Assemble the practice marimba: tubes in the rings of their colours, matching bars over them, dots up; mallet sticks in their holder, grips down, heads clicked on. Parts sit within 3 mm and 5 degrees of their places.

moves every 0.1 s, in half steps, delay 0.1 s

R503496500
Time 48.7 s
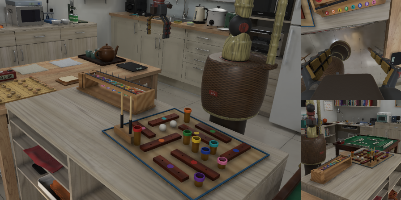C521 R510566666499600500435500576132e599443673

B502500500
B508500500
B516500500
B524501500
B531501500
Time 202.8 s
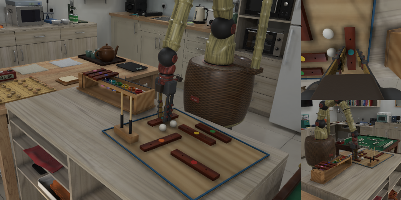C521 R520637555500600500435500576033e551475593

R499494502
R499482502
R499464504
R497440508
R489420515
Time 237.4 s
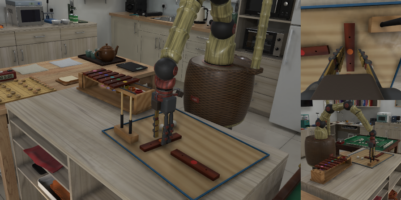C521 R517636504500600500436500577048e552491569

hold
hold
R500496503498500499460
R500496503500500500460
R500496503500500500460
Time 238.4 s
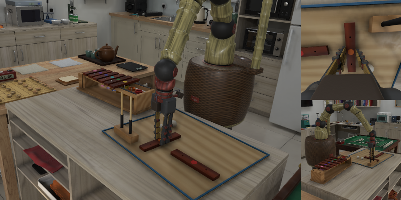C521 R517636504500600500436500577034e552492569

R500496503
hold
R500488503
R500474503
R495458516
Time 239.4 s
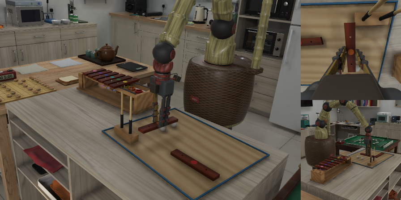C521 R514623519499600499434500575033e553479580

R505460602503496500500
R506464604503496500500
R499464606503496500500
R491466605502494501500
R480466602500494500500
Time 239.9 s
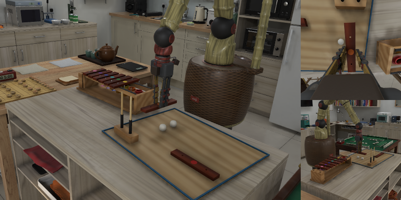C521 R514613547499600499431500572033e557465598

R467464600501494498500
R452464593503496500500
R440466585503496500500
R434468580503494500500
R428470579502494501500
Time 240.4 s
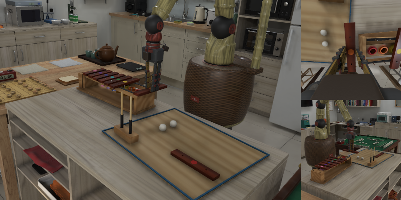C521 R503605571500600499427501569033e557457614

R425472579502496501500
R427474580502496501500
R433480578502496501500
R444488573502496501500
R461502561503496502500
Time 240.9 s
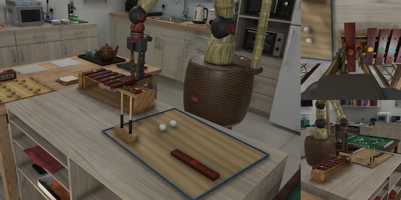C521 R484599591500600499425501566033e551456624

R479516542
R492522521502498501500
R497520508
R499512502
hold
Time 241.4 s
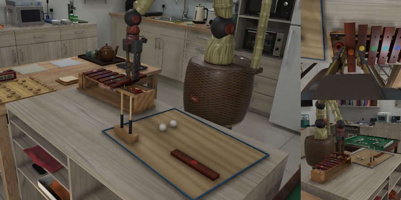C521 R479604599499600500423499564033e546458627

hold
hold
hold
hold
hold
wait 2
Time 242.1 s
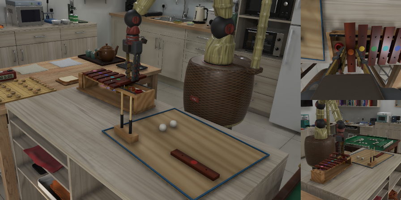C521 R479604599499600500423499564033e546458626

hold
R504496498
hold
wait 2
R504502501499502502500
R506508499499504502500
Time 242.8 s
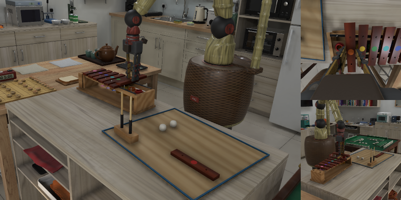C521 R480604598499600500423499564033e546458626

R506512499
R503514500500502500500
R502520501
R502522501
R502518501
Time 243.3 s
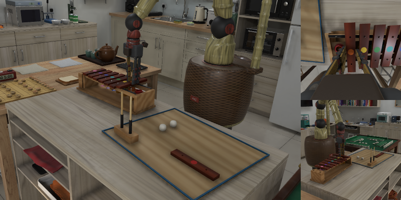C521 R480609598499600500425499566033e544460625

R503510500
hold
hold
R502498501
hold
R502500501500500500510
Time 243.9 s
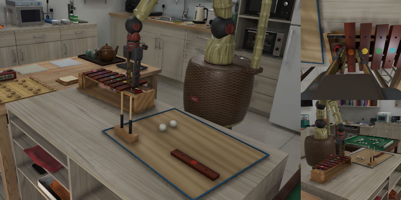C521 R480611598499600500425499566033e542462625

R502498501500500500505
hold
hold
hold
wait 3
R502496501
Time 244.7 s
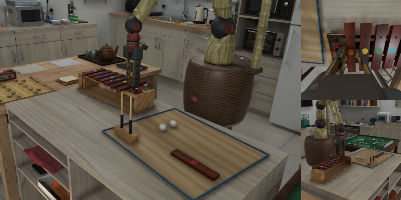C521 R480612598499600500425499566037e542462624

R502484501
R504470498499498502500
R509454487499494502500
R518446469500490500510
R531454441500482500500
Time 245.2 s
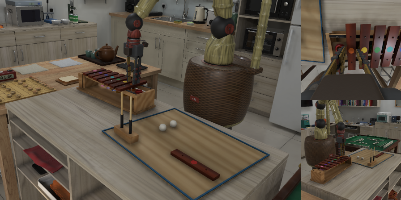C521 R481607597498600499424499565038e546459625

R543472417501474498500
R548488407501470498500
R548498404500468500500
R550506405498468499500
R550510405498468499500
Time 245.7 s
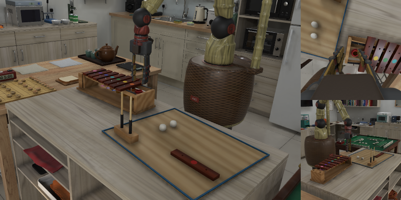C521 R491600576498600501411498545048e553457618

R548514407498468499500
R548516407498468499500
R548516407498468499500
R548516407498470499500
R548514407497470498500
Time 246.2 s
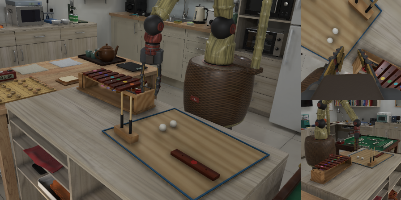C521 R504604550499600501402498517048e556461604

R548514407497468498500
R548516407498468499500
R548516407498468499500
R547516405498468499500
R547514408498470499500
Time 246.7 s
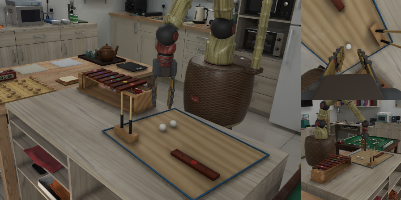C521 R518609524499600501401499488048e559468589

R547516408497470500500
R547514408497468500500
R547516408498468499500
R547516408497468498500
R547520408498470499500
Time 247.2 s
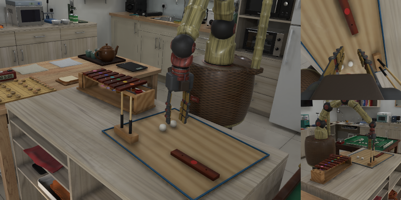C521 R531614499499600501408499460048e564478573

R546522410498470499500
R544524413498470499500
R539528422498472499500
R532530439497478500500
R523532455496486499500
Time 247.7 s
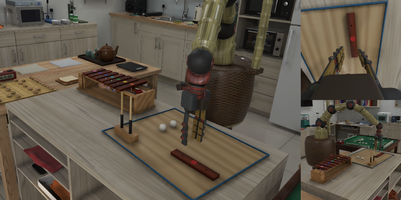C521 R543621475500600501423501437048e568493558

R512528477496492499500
R505522494
R500510503
R499502504500500500500
hold
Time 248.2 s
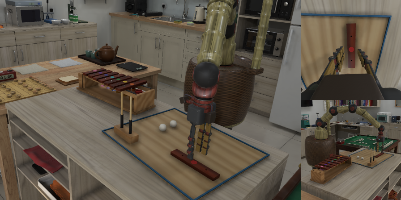C521 R546628468500600500427500431048e570500553

hold
R500496503
hold
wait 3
R499494504
hold
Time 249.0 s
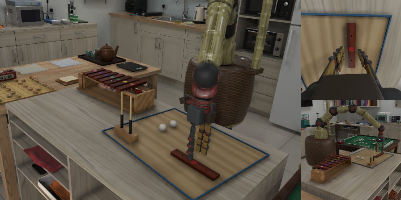C521 R546628468500600500427500431048e570501553

hold
hold
R496506502
R493516500
R494526501
R497528500
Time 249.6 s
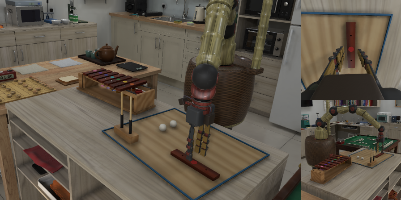C521 R545630468500600500427500431048e569502553

R500524503
R500516503
hold
hold
R500496503498502499460
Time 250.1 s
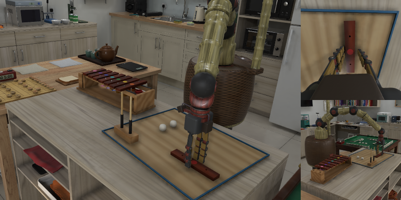C521 R545636468500600500427500431048e568506551

R500498503498502499460
R500496503500500500460
hold
hold
R502496504500500500460
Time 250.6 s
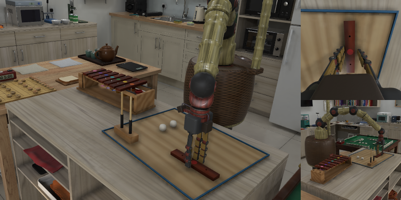C521 R545636468500600500427500432043e568506551

R500496503499500502464
hold
R499496504500500500500
hold
R500494503
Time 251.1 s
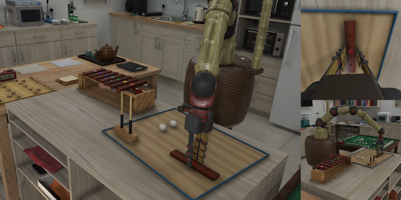C521 R545636468500600500427500432033e568506551

R500482503
R499466509500502500500
R488450531500510500500
R477444555500518500500
R468446578498524499500
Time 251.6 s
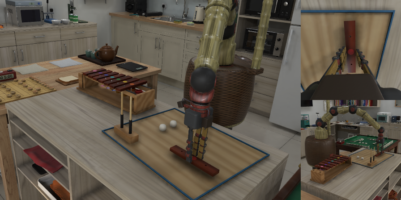C521 R544631470500600500425500434033e568501554

R461452591500530500500
R456460597502532501500
R456464597503532500500
R458468598503532500500
R457470600502534501500
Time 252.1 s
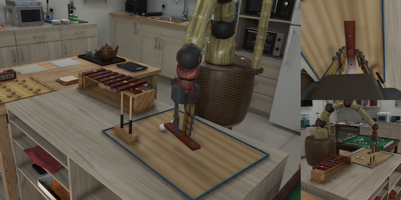C521 R533620493500600499410499456033e564483569

R456470601502534501500
R456470601501534498500
R457470600501534498500
R457470600502534501500
R457470600502532501500
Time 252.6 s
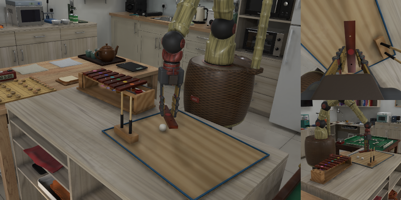C521 R522613519500600499401500486033e560470585

R457470600502532501500
R456472601503534500500
R456472601503534500500
R457470600502534501500
R455470599502532501500
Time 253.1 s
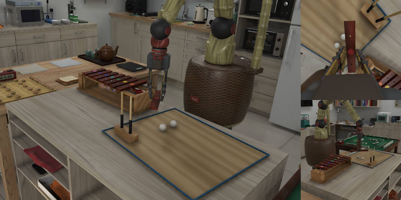C521 R510606546500600499401500516033e557461602

R456472601502532501500
R456474601503534500500
R456476601503534500500
R454480597502534501500
R457490593502530501500
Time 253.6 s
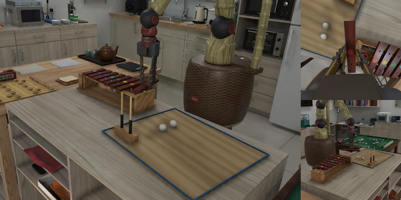C521 R498600572500600499411500546033e556456617

R463498582502526501500
R474512560502520501500
R484522535502512501500
R494524515
R499516504500502500500
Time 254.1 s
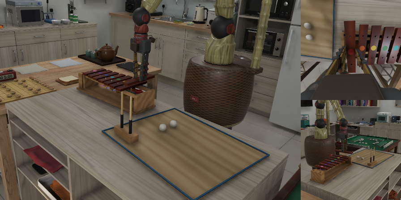C521 R489601590499600499423500563033e552456624

R502506501
hold
hold
hold
hold
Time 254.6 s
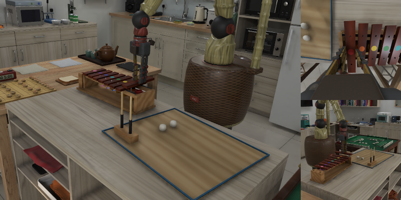C521 R489604590499600499423500564033e551457624

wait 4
R503498500
hold
hold
hold
R504500501500502500500
R504506501501504498500
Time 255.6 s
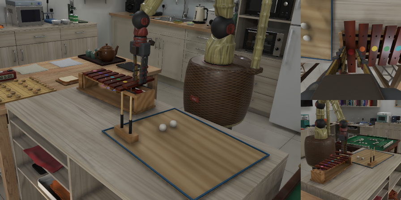C521 R489604590500600499423500564033e551457623

R503512500
R501514498
R502518501
R502520501499500502500
R502518501
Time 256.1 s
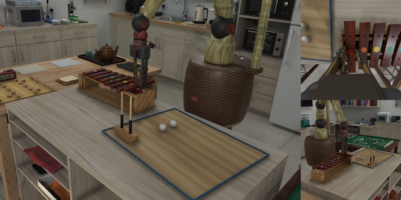C521 R490608590501600500424500566033e548459622

R502512501
hold
hold
R502500501500500500510
R502500501500500500505
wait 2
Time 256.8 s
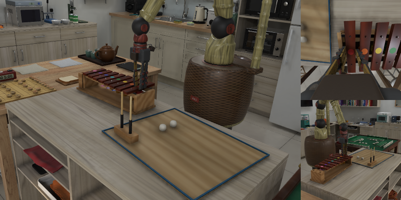C521 R490611590500600500425500566033e547461621

hold
hold
R502494501
R502482504
R500470500
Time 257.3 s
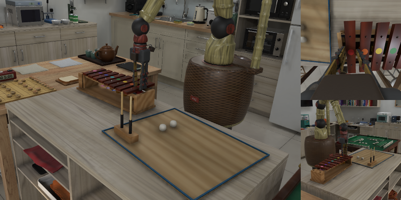C521 R490612590500600500425500566038e547461621

R497456483496494502500
R494448464490488503500
R488444439485480504500
R482446420482476504494
R480454411481472506500
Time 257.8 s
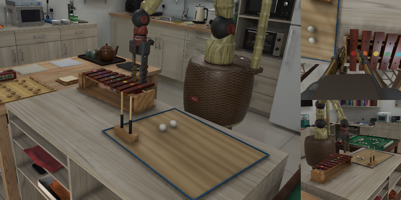C521 R488601582498600494419502559038e552456622

R482460410480470507500
R484466417480472507500
R485468425481476506500
R487474433482478504500
R486476438482480504500
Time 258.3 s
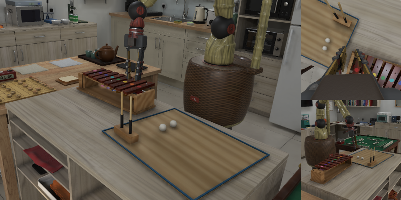C521 R483591559496597477407505537032e553456619

R486476435482478504500
R484474427482476504500
R483474418481474506500
R482476413480472507500
R484480417480472507500
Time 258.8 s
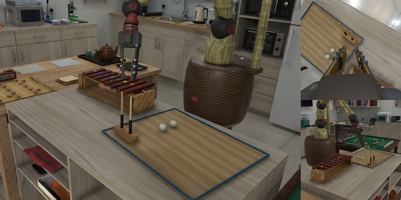C521 R479585540499592462401505515032e549459615

R485486422480474507500
R487498433481478506500
R489508450485484504500
R494516474492490501500
R499518492
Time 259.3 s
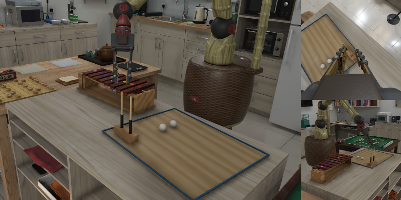C521 R475583520504586449400500493032e543467608

R502512501497500500500
hold
hold
hold
hold
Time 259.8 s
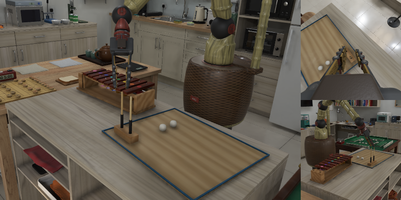C521 R475586518505585447400500491032e542469607

hold
hold
R502504511
R501516518
R501528516
